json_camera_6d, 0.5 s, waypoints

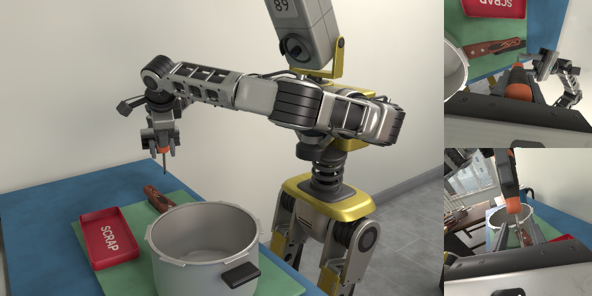R -161 13 1002, 23 46 -86, -97 11 -20, 40. L -150 -32 925, -10 59 80, -21 -80 56, 35. Base. Camera 611, -3 -94 -35
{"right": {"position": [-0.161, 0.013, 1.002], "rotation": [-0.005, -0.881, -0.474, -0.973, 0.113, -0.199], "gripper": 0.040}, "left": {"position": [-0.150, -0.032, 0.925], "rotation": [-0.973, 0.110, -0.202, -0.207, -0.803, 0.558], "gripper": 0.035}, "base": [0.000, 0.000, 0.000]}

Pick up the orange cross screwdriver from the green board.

{"right": {"position": [-0.161, 0.015, 1.002], "rotation": [-0.004, -0.874, -0.486, -0.971, 0.119, -0.206], "gripper": 0.040}, "left": {"position": [-0.140, -0.023, 0.895], "rotation": [-0.973, 0.110, -0.202, -0.217, -0.733, 0.644], "gripper": 0.025}, "base": [0.000, 0.000, 0.000]}
